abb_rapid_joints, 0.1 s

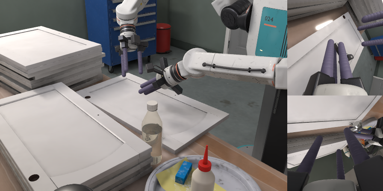R joints 164 36 -18 113 31 -43 -98, 562 -365 168, 34 52 -78, -87 48 -7, 67. L joints 90 15 80 99 53 34 80, 578 -262 131, 29 -76 -58, -36 -65 67, 16. Torso joints 609. Camera 1198 503 610, -56 -69 -45, -78 63 -1
T_ROB_R: MoveAbsJ [163.7,35.9,-18.2,112.9,31.0,-43.1,-98.4], vmax, fine, tool0;
T_ROB_R: g_MoveTo 67.3;
T_ROB_L: MoveAbsJ [89.9,14.7,80.1,99.3,52.7,33.9,79.8], vmax, fine, tool0;
T_ROB_L: g_MoveTo 15.5;
Set_torso [609.1];

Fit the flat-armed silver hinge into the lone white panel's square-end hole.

T_ROB_R: MoveAbsJ [160.8,26.0,-18.8,113.6,31.7,-37.6,-95.0], vmax, fine, tool0;
T_ROB_R: g_MoveTo 68.8;
T_ROB_L: MoveAbsJ [94.1,11.6,76.0,98.7,49.3,35.7,74.7], vmax, fine, tool0;
T_ROB_L: g_MoveTo 0.0;
